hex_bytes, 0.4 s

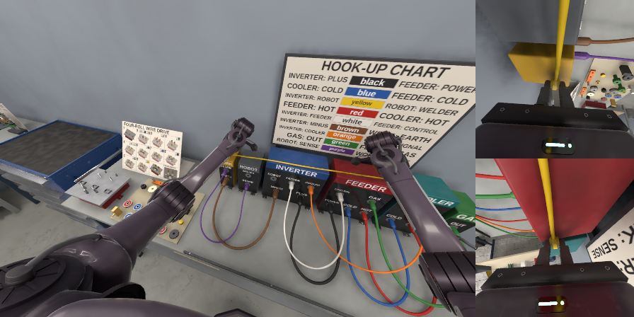R 599 457 397, 67 74 -9, 28 -14 95, 17. L -60 501 613, -40 86 32, -42 14 -90, 17. Base. Camera 1608, 0 66 75, 100 0 0

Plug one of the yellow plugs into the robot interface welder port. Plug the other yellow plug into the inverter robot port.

67C74C5BA64581E652FF864D7FF450A8E7138FCFFF800800800
